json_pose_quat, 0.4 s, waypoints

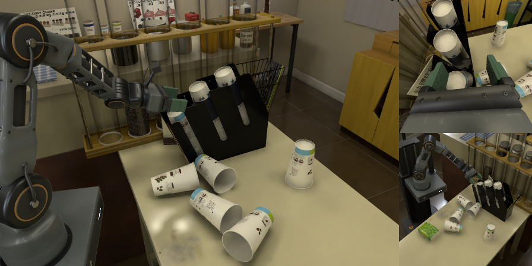R 435 351 1127, 93 21 -30, 22 -98 0, 80. Base. Camera 394 -539 1567, 10 84 -54, 99 -14 -3
{"arm": {"position": [0.435, 0.351, 1.127], "rotation": [0.066, -0.802, -0.089, -0.587], "gripper": 0.080}, "base": [0.000, 0.000, 0.000]}

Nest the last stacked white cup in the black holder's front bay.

{"arm": {"position": [0.519, 0.297, 1.155], "rotation": [0.036, -0.840, -0.067, -0.538]}}
